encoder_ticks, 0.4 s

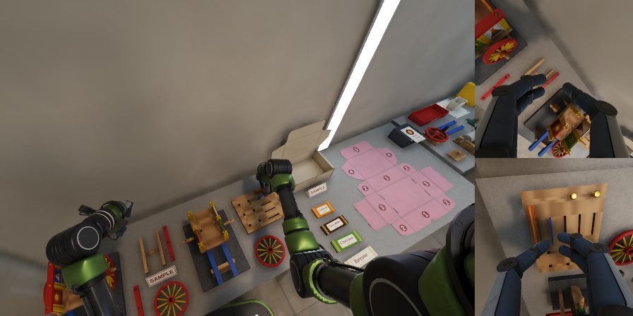R joints 2 11 83 13 -59 158, 587 -223 928, -6 -2 -100, -96 -28 6, 12, tips 0 -15 145, 12 14 147, -12 14 146. L joints 20 -16 138 29 -75 130, 443 298 1121, 32 14 -94, 84 -50 22, 26, tips 0 22 145, 12 -20 146, -12 -21 146. Torso joints 794. Base. Head -10 51. Camera 108 -13 1793, 61 -11 -78, -17 -98 0
2074,2169,2988,2192,1380,3849,12,0,-15,145,12,14,147,-12,14,146,2271,1866,3621,2377,1196,3530,26,0,22,145,12,-20,146,-12,-21,146,794,0,0,2048,1935,2633

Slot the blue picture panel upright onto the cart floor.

2072,2171,2973,2193,1394,3847,13,0,-15,146,12,15,147,-12,14,146,2271,1866,3621,2376,1196,3530,25,0,22,145,12,-21,146,-12,-20,146,794,0,0,2048,1935,2633
